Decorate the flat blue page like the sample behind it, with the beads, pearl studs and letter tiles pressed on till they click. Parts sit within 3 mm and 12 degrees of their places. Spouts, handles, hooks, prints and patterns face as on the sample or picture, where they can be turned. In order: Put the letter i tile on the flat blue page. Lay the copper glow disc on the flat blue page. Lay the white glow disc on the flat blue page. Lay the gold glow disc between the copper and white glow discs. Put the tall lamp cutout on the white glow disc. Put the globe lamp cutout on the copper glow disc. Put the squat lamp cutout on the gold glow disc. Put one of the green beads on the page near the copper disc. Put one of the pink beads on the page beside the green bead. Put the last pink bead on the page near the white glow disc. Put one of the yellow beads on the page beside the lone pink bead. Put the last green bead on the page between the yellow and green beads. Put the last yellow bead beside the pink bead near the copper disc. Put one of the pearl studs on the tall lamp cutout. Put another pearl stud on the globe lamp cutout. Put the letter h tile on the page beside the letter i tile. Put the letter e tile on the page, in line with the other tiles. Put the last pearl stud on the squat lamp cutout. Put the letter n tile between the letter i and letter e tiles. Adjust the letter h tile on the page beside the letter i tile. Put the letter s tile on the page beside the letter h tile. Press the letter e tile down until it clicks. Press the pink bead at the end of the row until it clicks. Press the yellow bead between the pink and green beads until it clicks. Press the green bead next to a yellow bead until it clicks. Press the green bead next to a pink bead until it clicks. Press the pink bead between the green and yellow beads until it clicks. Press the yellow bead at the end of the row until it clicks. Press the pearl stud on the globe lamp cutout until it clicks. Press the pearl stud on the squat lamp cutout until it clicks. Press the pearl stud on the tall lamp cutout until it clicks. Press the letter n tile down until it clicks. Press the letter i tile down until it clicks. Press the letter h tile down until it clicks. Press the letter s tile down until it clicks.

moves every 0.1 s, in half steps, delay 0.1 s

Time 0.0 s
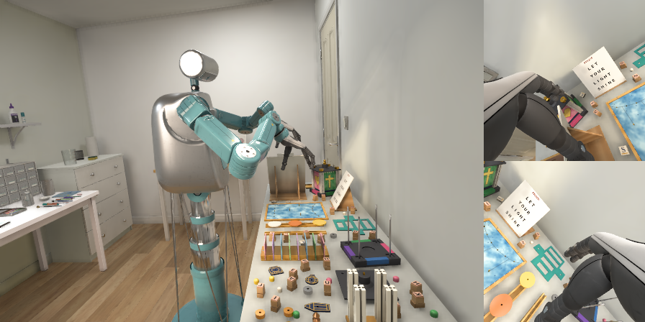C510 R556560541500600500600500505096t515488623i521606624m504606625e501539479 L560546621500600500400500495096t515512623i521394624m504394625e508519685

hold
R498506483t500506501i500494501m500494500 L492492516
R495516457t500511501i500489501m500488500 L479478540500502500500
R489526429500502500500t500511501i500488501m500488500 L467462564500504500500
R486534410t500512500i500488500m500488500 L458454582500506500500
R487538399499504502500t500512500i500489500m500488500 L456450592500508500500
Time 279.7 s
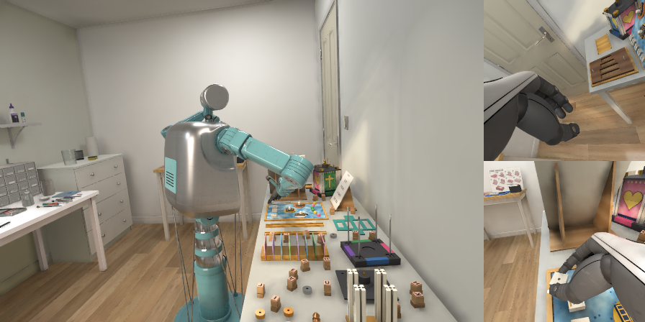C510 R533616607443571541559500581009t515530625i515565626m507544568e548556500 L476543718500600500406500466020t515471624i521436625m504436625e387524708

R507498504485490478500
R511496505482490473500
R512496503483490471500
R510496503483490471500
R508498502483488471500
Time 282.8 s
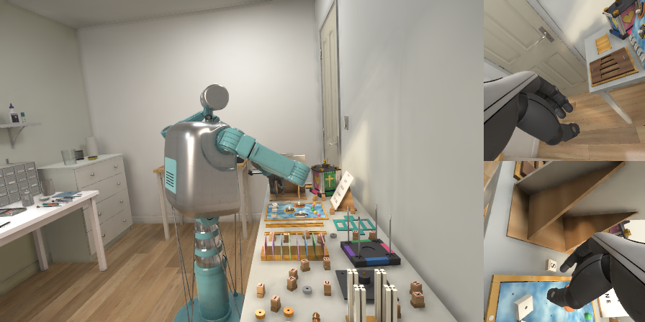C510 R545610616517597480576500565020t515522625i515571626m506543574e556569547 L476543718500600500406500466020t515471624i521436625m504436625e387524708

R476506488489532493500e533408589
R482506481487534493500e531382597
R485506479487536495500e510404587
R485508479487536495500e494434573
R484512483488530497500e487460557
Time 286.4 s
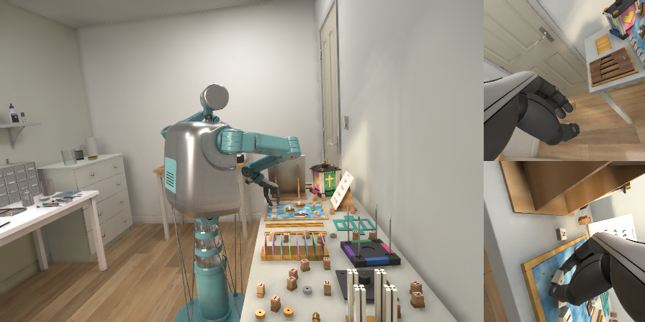C510 R537620610510591459597500524010t515528625i516563626m506544569e556545579 L476543718500600500406500466020t515471624i521436625m504436625e387524708

R500482500
R500486500
R500492500
hold
hold
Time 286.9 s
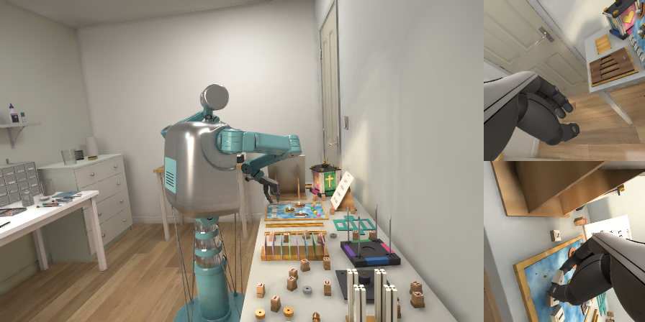C510 R537617610510591459597500524010t515528625i516563626m506544569e557543579 L476543718500600500406500466020t515471624i521436625m504436625e387524708

hold
R505500497512494503500
R510500494523486506500
R513498491527482509500
R510498492526482511500
R510500492526484511500e525480442
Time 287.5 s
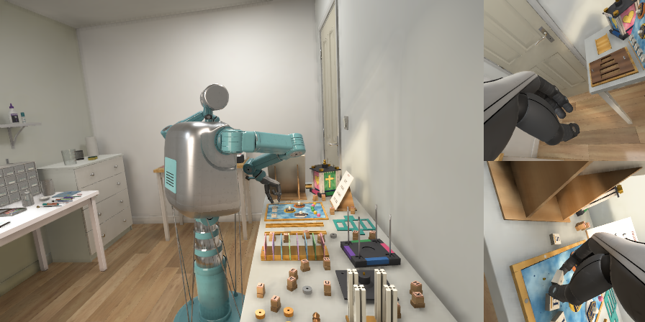C510 R538617609509595472595500532010t515528625i516563626m506544569e561541572 L476543718500600500406500466020t515471624i521436625m504436625e387524708

R512500493526484511500
R512500493524482512500
R512500493524482512500
R512500493524482512500
R512502493525482515500
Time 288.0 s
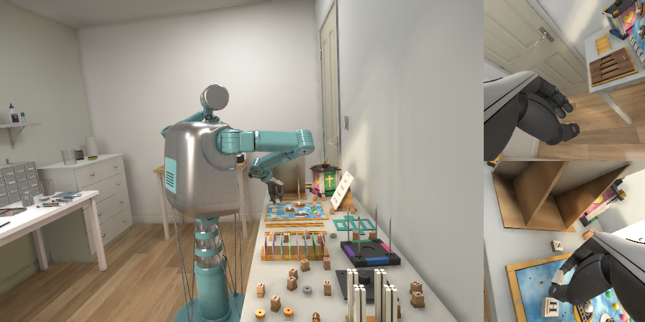C510 R541617608502600495588501547010t515528625i516563626m506544569e566537554 L476543718500600500406500466020t515471624i521436625m504436625e387524708

R514502493525482515500
R514500493523482516500
R514500493523482516500
R514502493522482518500
R514504493522482518500
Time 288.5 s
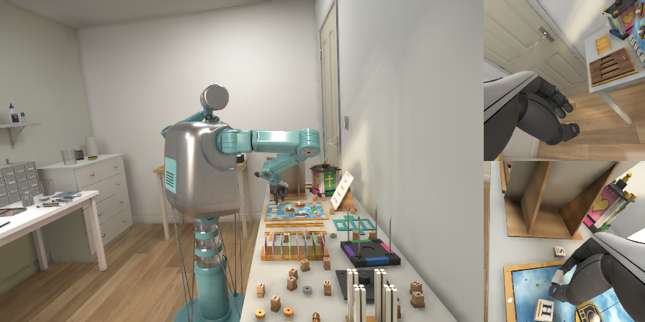C510 R544617607488598516579500561010t515528625i516563626m506544569e566535531 L476543718500600500406500466020t515471624i521436625m504436625e387524708

R516502494520484518500
R514502495520482520500
R514502495519482522500
R514504495519482522500
R514504495519482522500
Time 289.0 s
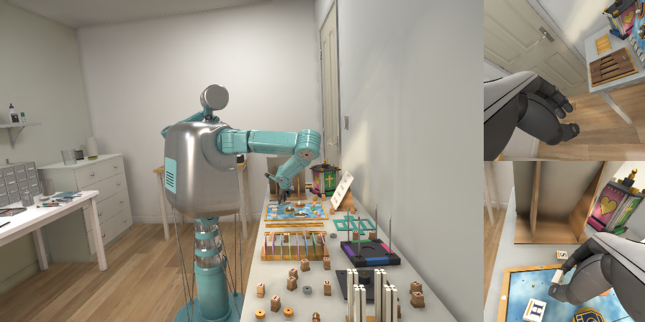C510 R547617606468590530568500573010t515528625i516563626m506544569e562535515 L476543718500600500406500466020t515471624i521436625m504436625e387524708

R515502498519482523500
R515502498517482523500
R515502498515482522500
R513504497515484522500
R506510500509490515500
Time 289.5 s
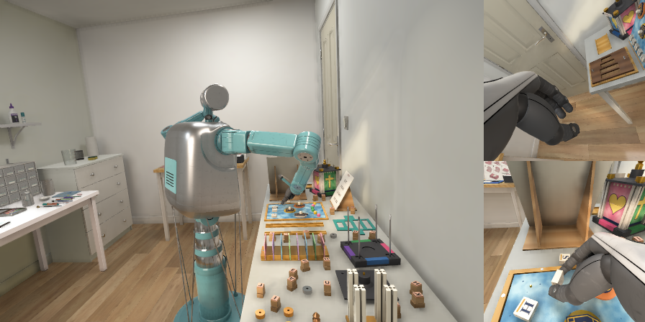C510 R550618606446576536555500583010t515528625i516563626m506544569e561537512 L476543718500600500406500466020t515471624i521436625m504436625e387524708

R502516501
R498512499
hold
R500500500
hold
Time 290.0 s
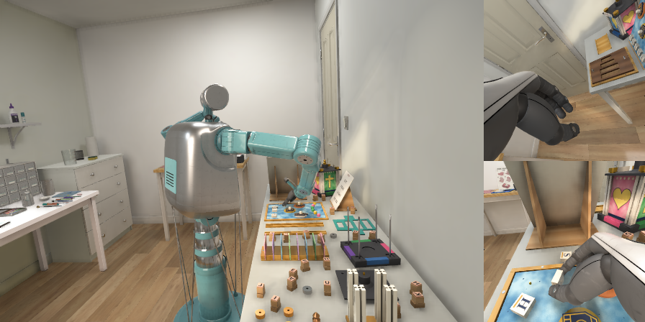C510 R551620605439571536552500586010t515528625i516563626m506544569e561540514 L476543718500600500406500466020t515471624i521436625m504436625e387524708

hold
R500504500
R500508500
hold
R500504500
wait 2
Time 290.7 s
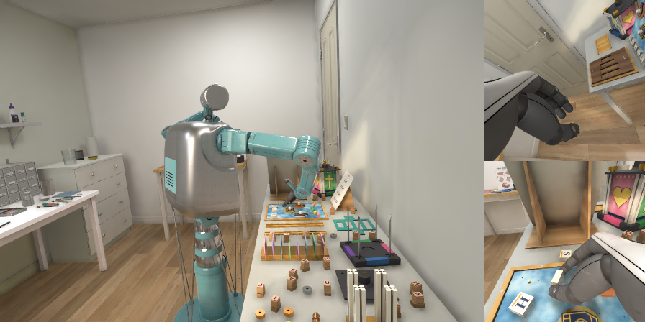C510 R551621605439571536552500586010t515528625i516563626m506544569e561541514 L476543718500600500406500466020t515471624i521436625m504436625e387524708

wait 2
Rt500504499i500496499
Rt500501500i500498500
Rt500499500i500501500
Rt500499500i500501500
Rt500498500i500502500
Rt500497500i500503500
Rt500495500i500507500m500500501
Ri500507499m500500502
Ri500505499m500499503
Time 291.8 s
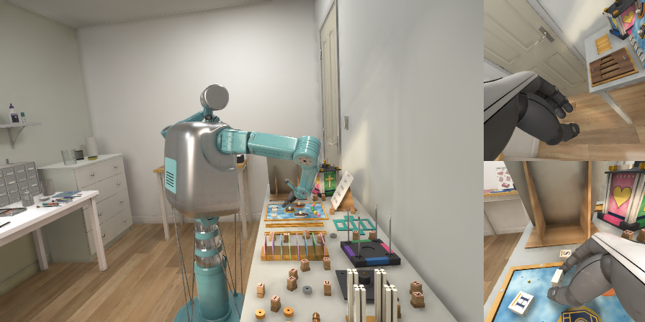C510 R551621605439571536552501586018t515523625i516569626m506544569e561541514 L476543718500600500406500466020t515471624i521436625m504436625e387524708

Rm500499503
Ri499500500m500500504
Rt500500499
R499500502501500498500i500499500
R498498501495500488500
R496494501487500478500
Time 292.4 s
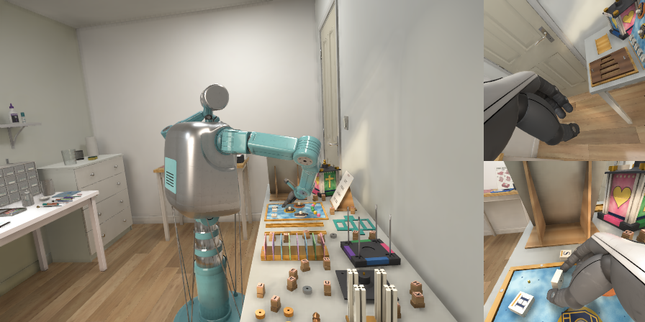C510 R551621605440571536552500586020t515522624i515572626m507543574e561541514 L476543718500600500406500466020t515471624i521436625m504436625e387524708

R495494503483500471500
R495496505483500471500
R495496503483500471500
R495496503483500471500
R495496503483500471500
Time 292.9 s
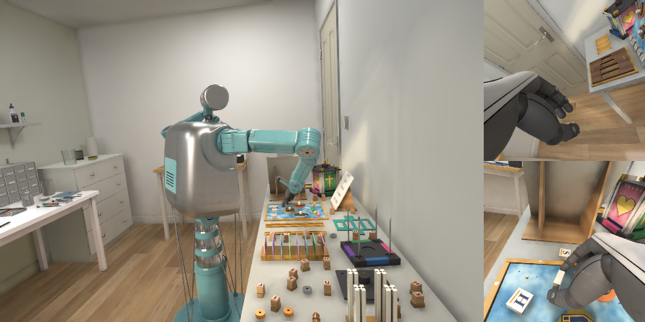C510 R550621606459587525552500585020t515522624i515571625m506543574e563533518 L476543718500600500406500466020t515471624i521436625m504436625e387524708

R495498503483500471500
R495498503483500471500e509484537
R493500502483500471500e508496533
R493500504483498471500e506508533
R495500505482500473500e506512534
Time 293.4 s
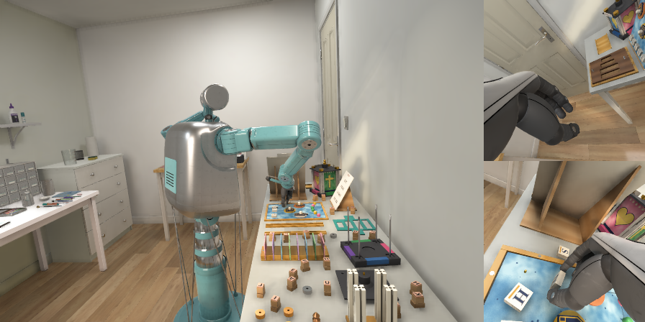C510 R550620606484598511552499585020t515522624i515571625m506543574e566528527 L476543718500600500406500466020t515471624i521436625m504436625e387524708

R495498503483500471500e505516536
R493500502483500471500e505522538
R495502503483500471500e504526542
R495502503483500471500e501532544
R495502503483500471500e499536545
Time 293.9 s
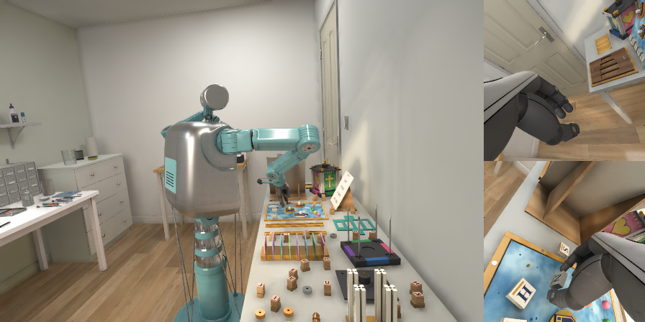C510 R549621606510599494551500586020t515522624i515571625m506543574e567532537 L476543718500600500406500466020t515471624i521436625m504436625e387524708

R495500505483500471500e496540547
R495502505483500471500e492542547
R495504503483500471500e490544547
R495502503483500471500
R495504503483500471500
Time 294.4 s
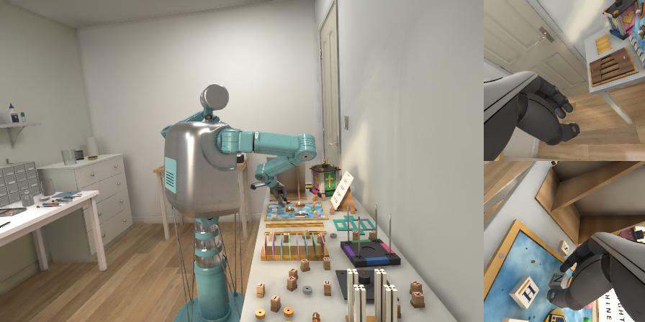C510 R549621606535591479551500586020t515522624i515571625m506543574e566543549 L476543718500600500406500466020t515471624i521436625m504436625e387524708

R495504503483500471500
R495504503484502473500
R498502501490500483500
hold
R500500500
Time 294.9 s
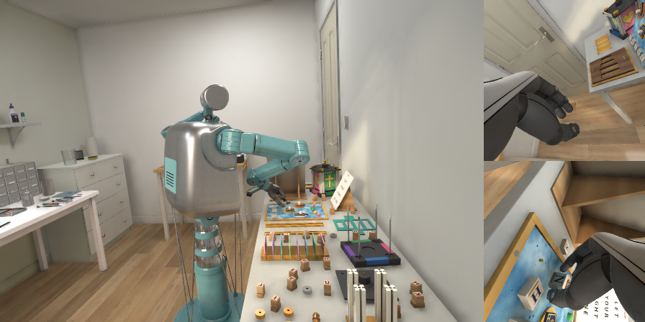C510 R549621607554577467552500586020t515522624i515571625m506543574e562549563 L476543718500600500406500466020t515471624i521436625m504436625e387524708

hold
Rt500502500i500497500
Rt500504500i500495500
hold
Rt500503501i500495500
Rt500503501i500495500
